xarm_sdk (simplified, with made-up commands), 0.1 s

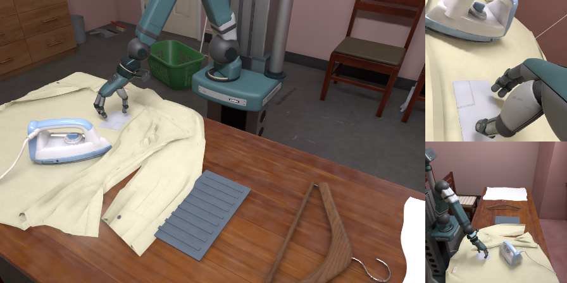R 438 -223 36, 1 -1 -100, 84 -54 1, 54, tips 15 13 124, 21 81 126, 4 81 125. Camera 1136 580 662, -70 -40 -59, -51 86 3
arm.set_servo_cartesian([438.0, -223.1, 35.8, 179.2, -0.1, 57.4])
arm.set_gripper_position(474)
arm.move_thumb(15.1, 12.7, 124.4)
arm.move_index(21.1, 81.0, 125.6)
arm.move_middle(4.1, 81.5, 125.2)

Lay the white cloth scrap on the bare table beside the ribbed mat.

arm.set_servo_cartesian([438.5, -220.6, 29.6, 179.2, -0.1, 57.9])
arm.set_gripper_position(473)
arm.move_thumb(15.2, 12.5, 124.4)
arm.move_index(21.1, 81.7, 125.5)
arm.move_middle(4.1, 81.6, 125.3)
